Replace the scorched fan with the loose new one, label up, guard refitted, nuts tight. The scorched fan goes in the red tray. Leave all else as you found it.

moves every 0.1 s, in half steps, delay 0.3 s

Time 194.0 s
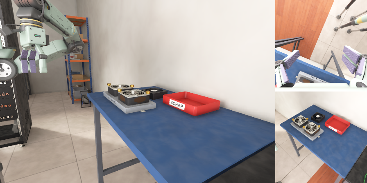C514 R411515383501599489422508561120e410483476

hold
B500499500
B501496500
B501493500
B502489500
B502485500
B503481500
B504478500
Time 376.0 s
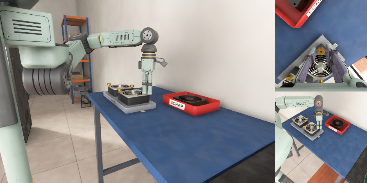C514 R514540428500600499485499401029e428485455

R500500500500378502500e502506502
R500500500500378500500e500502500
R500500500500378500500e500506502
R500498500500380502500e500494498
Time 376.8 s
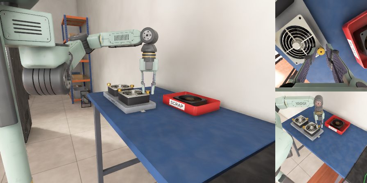C514 R514539428500600499600500505029e428486455

R500500498500484500500
R500500498500548500500
R500500500500596500500e508546519
R500500500500620500500
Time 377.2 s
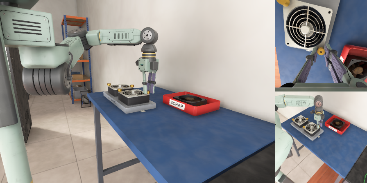C514 R514540428500600500577500564021e427481453

R500500500498622500490
R500500500498622500500
R500500500500624500500
R500500500500624498500e502514504
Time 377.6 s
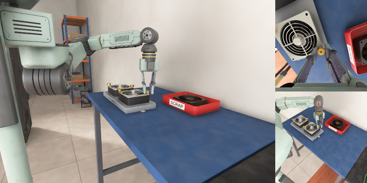C514 R514540428500600500600500503021e428488456

R500500500498624498500
R500500500498622500500e496498500
R500500500498622500500e500502500
R500500500500620498500e496492498
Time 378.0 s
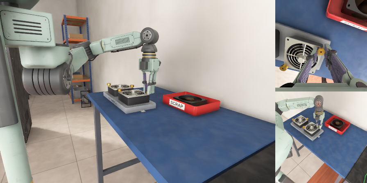C514 R514540428500600500565500424020e430495458

R500500500500622498500e498504502
R500500500500622500500e496494500
R500500500500624500500
R500500500500624500500e498498500
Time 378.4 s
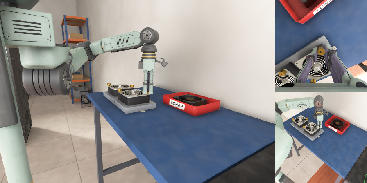C514 R514540428500600500482500402020e430495458

R500500500500622500500e500500500
R500500500500620500500e498492498
R500502500498622500500e500500500
R500502500498622500500e502502500
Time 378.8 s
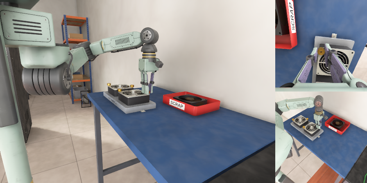C514 R514540428500600500412500452020e430495458

R500502500500624498500e502504500
R500502500500622498500e498500500
R500502500500622498500e498500500
R500502500498622500500
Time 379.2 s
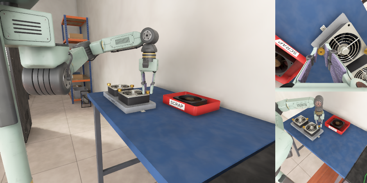C514 R514540428500600500407500538020e430495458

R500502500498614500500
R500502500498572500500
R500502500500528500500
hold
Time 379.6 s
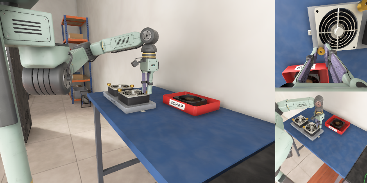C514 R514540428500600500470500595020e431496458

hold
R500502500500498500510
R500502500500488500509
R502500500500446500500e492478495
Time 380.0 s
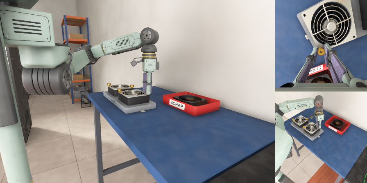C514 R514540428500600500492500600020e432500459

R502498500500404500500
R500498500500384500500
R500500500500378500500
R500500500500378500500
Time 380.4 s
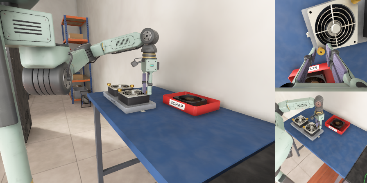C514 R514540428500600500467500594030e431498458

R500500500500378500500
R500500500500376500500e495476491
R500500500500378500500e498490496
R500500500500376500500e500502500
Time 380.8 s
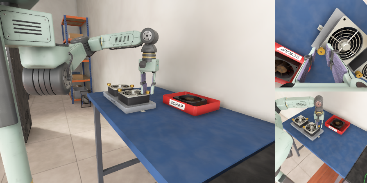C514 R514540428500600500406500535030e429489456

R500500500500378500500e498498500
R500500500500378500500e500500500
R500500500500378502500e502506502
R500500500500378502500e500500500
